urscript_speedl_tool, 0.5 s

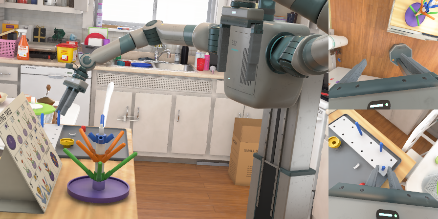R -422 547 2228, -38 87 -33, -64 1 77, 32. L 202 176 1315, 0 100 0, -42 0 91, 128. Camera 1519, 2 22 98, 100 -9 0

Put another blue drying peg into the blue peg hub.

speedl(in_tool([0.001, -0.001, 0.030, 0.00, 0.00, 0.00]), a=5) # right
rq_move(192) # right
speedl(in_tool([0.001, 0.000, 0.000, 0.00, 0.00, 0.00]), a=5) # left
rq_move(0) # left
